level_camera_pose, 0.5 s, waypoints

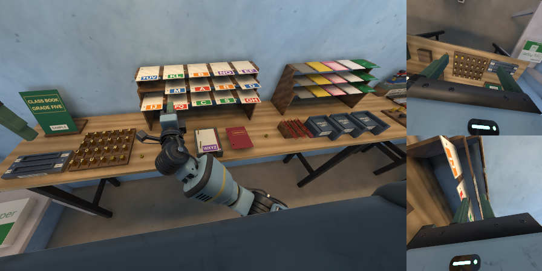R -115 310 393, -16 0 99, -1 -100 0, 28. L -407 201 170, 0 100 0, -99 0 -14, 110. Base. Head -8 49. Camera 1372, 0 76 65, 100 0 0
R471577348484500599499400500028 L398550293500600500401500486110 B500500500 E500500

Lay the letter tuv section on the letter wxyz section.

R450566370484500599499400500028
